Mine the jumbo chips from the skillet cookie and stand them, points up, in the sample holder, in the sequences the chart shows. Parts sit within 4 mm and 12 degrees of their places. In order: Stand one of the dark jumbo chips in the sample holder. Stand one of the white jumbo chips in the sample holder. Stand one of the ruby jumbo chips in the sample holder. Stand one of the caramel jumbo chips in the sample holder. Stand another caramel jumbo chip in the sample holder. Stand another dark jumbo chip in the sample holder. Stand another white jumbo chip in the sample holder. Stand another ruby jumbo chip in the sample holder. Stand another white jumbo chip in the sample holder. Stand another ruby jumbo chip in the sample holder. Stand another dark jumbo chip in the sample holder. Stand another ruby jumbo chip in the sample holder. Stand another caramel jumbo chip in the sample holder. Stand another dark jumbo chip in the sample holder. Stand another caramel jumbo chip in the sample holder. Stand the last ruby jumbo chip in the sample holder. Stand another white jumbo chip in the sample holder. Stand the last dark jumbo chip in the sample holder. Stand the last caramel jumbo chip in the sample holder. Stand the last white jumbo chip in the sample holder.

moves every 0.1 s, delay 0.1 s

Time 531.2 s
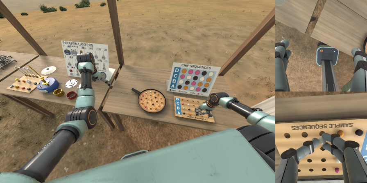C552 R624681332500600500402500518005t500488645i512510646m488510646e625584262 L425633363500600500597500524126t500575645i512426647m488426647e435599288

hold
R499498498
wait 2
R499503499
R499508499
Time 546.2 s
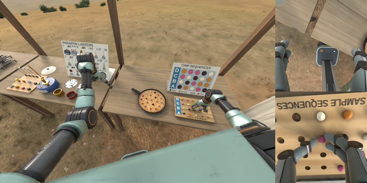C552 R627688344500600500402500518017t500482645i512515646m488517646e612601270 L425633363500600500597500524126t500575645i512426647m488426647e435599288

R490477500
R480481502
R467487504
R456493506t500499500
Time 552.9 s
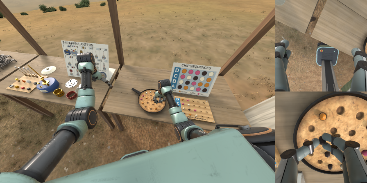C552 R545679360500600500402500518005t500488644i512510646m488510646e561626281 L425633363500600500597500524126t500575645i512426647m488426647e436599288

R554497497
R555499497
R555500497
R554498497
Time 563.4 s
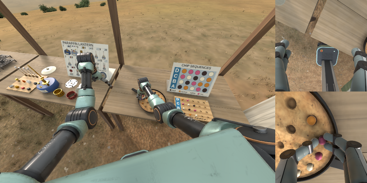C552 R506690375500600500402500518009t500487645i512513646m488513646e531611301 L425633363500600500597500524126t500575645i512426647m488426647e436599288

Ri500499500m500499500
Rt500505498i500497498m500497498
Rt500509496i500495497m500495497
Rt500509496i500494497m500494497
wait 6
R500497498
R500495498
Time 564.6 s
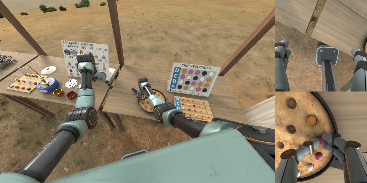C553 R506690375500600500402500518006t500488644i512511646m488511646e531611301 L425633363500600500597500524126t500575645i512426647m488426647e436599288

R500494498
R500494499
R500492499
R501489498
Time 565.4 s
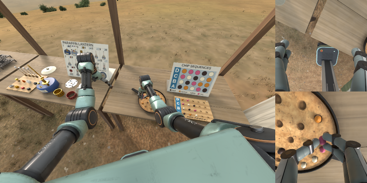C553 R510681373500600500402500518006t500488644i512511646m488511646e533614297 L425633363500600500597500524126t500575645i512426647m488426647e436599288

R546489483
R550494482
R550498482
R551499482
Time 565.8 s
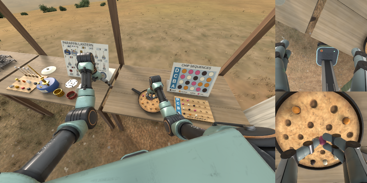C552 R529678367500600501402500518006t500488644i512511646m488511646e545622289 L425633363500600500597500524126t500575645i512426647m488426647e436599288

R552500481
R549500482
R550499482
R550499482
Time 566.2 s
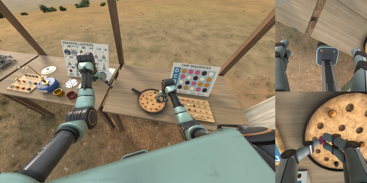C552 R551678359500600500402500518006t500488644i512511646m488511646e564626281 L425633363500600500597500524126t500575645i512426647m488426647e436599288

R551499481
R550499482
R550499482
R549499482
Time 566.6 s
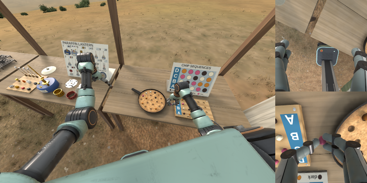C552 R573678352500600500402500518006t500488644i512511646m488511646e585622274 L425633363500600500597500524126t500575645i512426647m488426647e436599288

R549499481
R549498481
R549498482
R549499482
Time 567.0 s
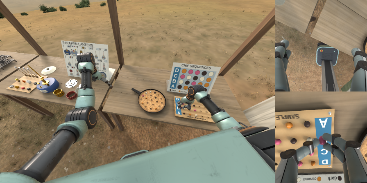C552 R594678344500600500402500518006t500488644i512511646m488511646e606610267 L425633363500600500597500524126t500575645i512426647m488426647e435599288

R550499481
R551499481
R550501482
R549503482
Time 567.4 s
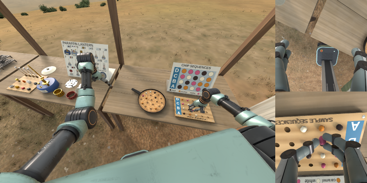C552 R615678337500600500402500518006t500488644i512511646m488511646e621592263 L425633363500600500597500524126t500575645i512426647m488426647e435599288

R545503483
R541503484
R529503488
R516502492
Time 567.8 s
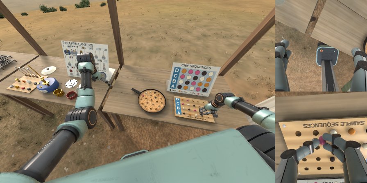C552 R634680331500600500402500518006t500488644i512511646m488511646e626580263 L425633363500600500597500524126t500575645i512426647m488426647e435599288

R506500495
hold
hold
hold
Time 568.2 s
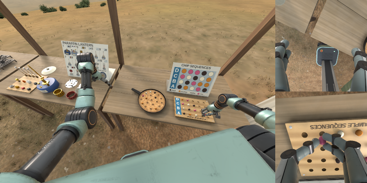C552 R637681330500600500402500518006t500488644i512511646m488511646e627580263 L425633363500600500597500524126t500575645i512426647m488426647e435599288

hold
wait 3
R499503499
R499508499
R499512498
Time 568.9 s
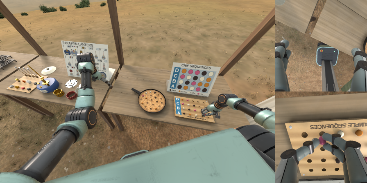C552 R637682330500600500402500518006t500488644i512511646m488511646e626581263 L425633363500600500597500524126t500575645i512426647m488426647e435599288

R499512499
R499512499
R499509499
R500506498
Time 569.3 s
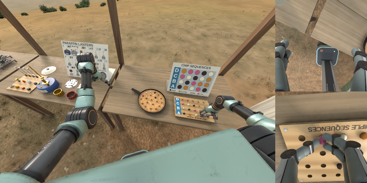C552 R636687330500600500402500518006t500488644i512511646m488511646e623589262 L425633363500600500597500524126t500575645i512426647m488426647e435599288

R499503498
R499501498
hold
hold
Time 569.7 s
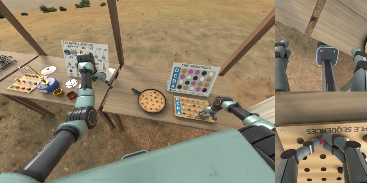C552 R636690330500600500402500518006t500488644i512511646m488511646e621592262 L425633363500600500597500524126t500575645i512426647m488426647e435599288

Rt500506498i500496499m500496499
Rt500502500i500499500m500499500
R500498499t500499500i500501500m500501500
Rt500498500i500502500m500502500
Rt500497500i500503500m500503500
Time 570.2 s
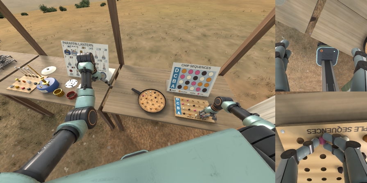C552 R636690330500600500402500518007t500487645i512512646m488512646e621592262 L425633363500600500597500524126t500575645i512426647m488426647e435599288

Rt500496500i500504500m500504500
hold
hold
hold
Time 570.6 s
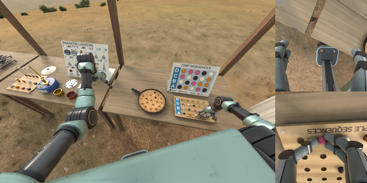C552 R637690330500600500402500518015t500484645i512515646m488515646e621592262 L425633363500600500597500524126t500575645i512426647m488426647e435599288

Ri500501500m500501500
R499497499t500499500i500501500m500501500
R499494499i500501500m500501500
R499489498t500499500i500501500m500501500
R499482498t500499500i500501500m500501500
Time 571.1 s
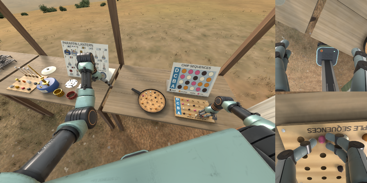C552 R636688330500600500402500518018t500482645i512517646m488517646e622591262 L425633363500600500597500524126t500575645i512426647m488426647e435599288

R497477499
R489478502
R479481504t500499501
R466487507
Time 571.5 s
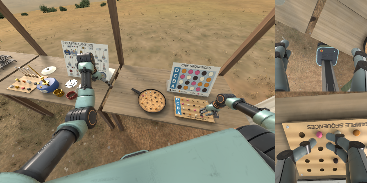C552 R633680331500600500402500518019t500481645i512518646m488518646e626581263 L425633363500600500597500524126t500575645i512426647m488426647e435599288

R456493509
R449497512
R447498512
R446498512
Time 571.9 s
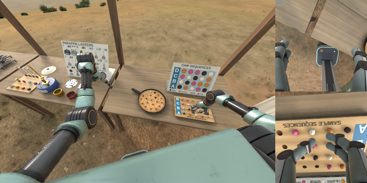C552 R615678336500600500402500518020t500480646i512518646m488518646e624585263 L425633363500600500597500524126t500575645i512426647m488426647e435599288

R447498512
R446499513
R446499513
R446499513
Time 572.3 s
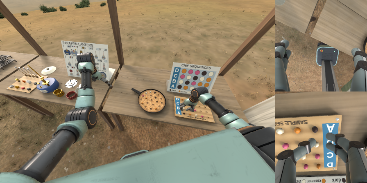C552 R592678341500600500402500518020t500480646i512518646m488518646e612604264 L425633363500600500597500524126t500575645i512426647m488426647e435599288

R446499512
R446499512
R446498512
R446498512
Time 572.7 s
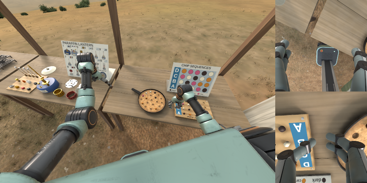C552 R570678347500600500402500518020t500480646i512518646m488518646e592620268 L425633363500600500597500524126t500575645i512426647m488426647e436599288

R448499512
R447499513
R446499513
R447499512
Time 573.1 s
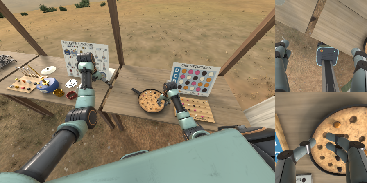C552 R547678353500600500402500518020t500480646i512518646m488518646e568627275 L425633363500600500597500524126t500575645i512426647m488426647e436599288

R448500512
R447501512
R448503512
R451504511
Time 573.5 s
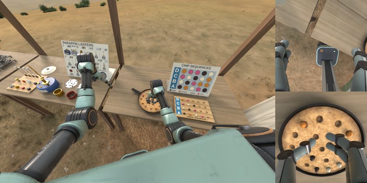C552 R525679358500600500402500518020t500480646i512518646m488518646e546627280 L425633363500600500597500524126t500575645i512426647m488426647e436599288

R457504510
R470503506
R483502503
R493501501
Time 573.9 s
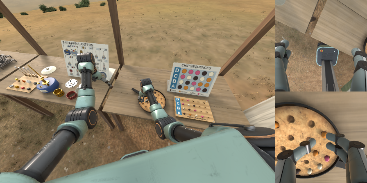C553 R509681362500600500402500518020t500480646i512518646m488518646e533622285 L425633363500600500597500524126t500575645i512426647m488426647e436599288

hold
hold
hold
hold
hold
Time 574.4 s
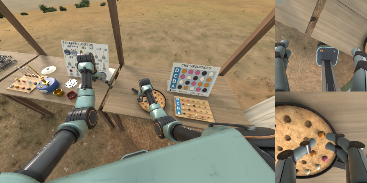C552 R508681363500600500402500518020t500480646i512518646m488518646e532621286 L425633363500600500597500524126t500575645i512426647m488426647e436599288

R502499499
hold
hold
R501499499
hold
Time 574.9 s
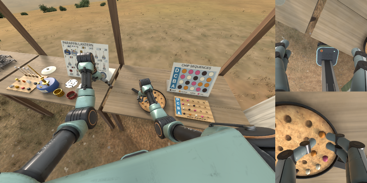C552 R509681363500600500402500518020t500480646i512518646m488518646e532621286 L425633363500600500597500524126t500575645i512426647m488426647e436599288

hold
R500504499
R500509499
R500512499
R500513499
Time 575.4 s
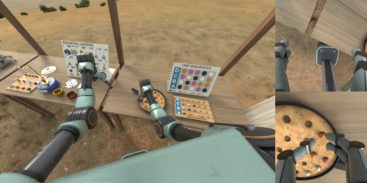C552 R509683363500600500402500518020t500480646i512518646m488518646e532621286 L425633363500600500597500524126t500575645i512426647m488426647e436599288

R500512499
R500510499
R500506499
R500504499
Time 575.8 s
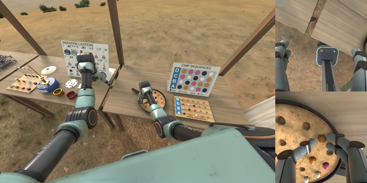C552 R508689363500600500402500518020t500480646i512518646m488518646e533621287 L425633363500600500597500524126t500575645i512426647m488426647e436599288

hold
hold
Rt500505500i500497501m500497501
Rt500506500i500496501m500496501
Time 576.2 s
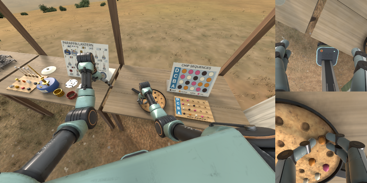C552 R508690363500600500402500518020t500481646i512518646m488518646e533621287 L425633363500600500597500524126t500575645i512426647m488426647e436599288

Ri500495500m500496500
Rt500506500i500494500m500494500
R501500498t500501500i500494500m500494500
Ri500494500m500495500
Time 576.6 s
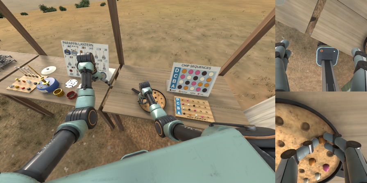C552 R509690363500600500402500518009t500487646i512512647m488513647e533621287 L425633363500600500597500524126t500575645i512426647m488426647e436599288

R500501499t500503499i500498499m500498499
Rt500508497i500497498m500497498
Rt500512495i500495497m500495497
Rt500512495i500493497m500493497
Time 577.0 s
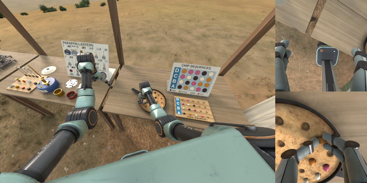C552 R509690363500600500402500518007t500487646i512511647m488511647e533621288 L425633363500600500597500524126t500575645i512426647m488426647e436599288

Rt500510496
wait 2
R500498498
R500497498
R500495499
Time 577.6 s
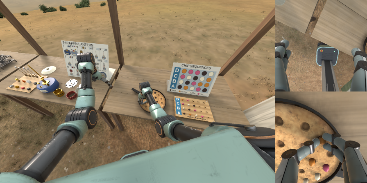C552 R509690363500600500402500518005t500489645i512511647m488511646e533621287 L425633363500600500597500524126t500575645i512426647m488426647e436599288

R500494499
R500492499
R502489498
R507484498
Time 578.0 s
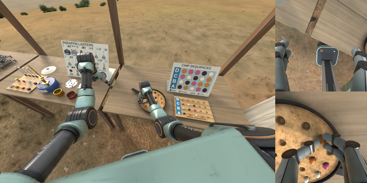C552 R509688363500600500402500518005t500489645i512511647m488511646e533621287 L425633363500600500597500524126t500575645i512426647m488426647e436599288

R515481497
R528481495
R541484492
R550489491
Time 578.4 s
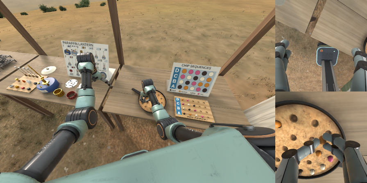C552 R515681362500600500402500518005t500489645i512511647m488511646e537623284 L425633363500600500597500524126t500575645i512426647m488426647e436599288

R554494491
R555498491
R554499490
R554500490
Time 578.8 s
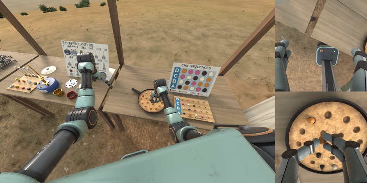C552 R537678358500600500402500518005t500489645i512511647m488511646e554627280 L425633363500600500597500524126t500575645i512426647m488426647e436599288

R555499490
R554499490
R555499490
R555499491
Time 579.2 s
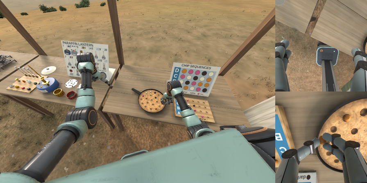C552 R560678355500600500402500518005t500489645i512511647m488511646e576625276 L425633363500600500597500524126t500575645i512426647m488426647e436599288

R554499491
R554499490
R553499490
R554498490t500508497i500492497
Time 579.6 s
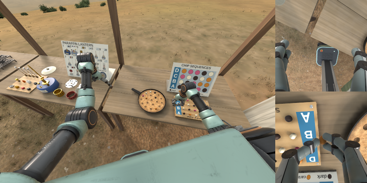C552 R584678351500600500402500518005t500489645i512511647m488511646e597616272 L425633363500600500597500524126t500575645i512426647m488426647e436599288

R554498490
R556499489
R554500490
R553501490
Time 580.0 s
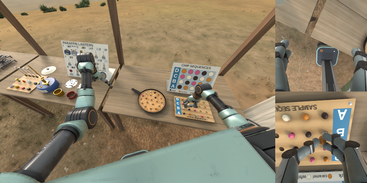C552 R607678347500600500402500518005t500489645i512511647m488511646e612603269 L425633363500600500597500524126t500575645i512426647m488426647e435599288

R553502490
R550503490
R542504491
R530503493
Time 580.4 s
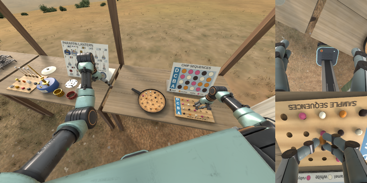C552 R630680344499600500402499518005t500489645i512511647m488511646e618595269 L425633363500600500597500524126t500575645i512426647m488426647e435599288

R518502496
R507500498
hold
R499498498
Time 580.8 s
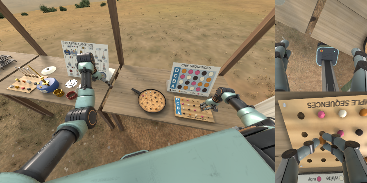C552 R639681342499600500402499518005t500488645i512511647m488511646e618594271 L425633363500600500597500524126t500575645i512426647m488426647e435599288

hold
R499499498
R499503498
R499508499
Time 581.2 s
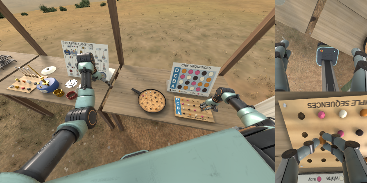C552 R639681342500600500402500518005t500488645i512511647m488511646e618594270 L425633363500600500597500524126t500575645i512426647m488426647e435599288

R499511499
R498512499
R499512498
R499509499
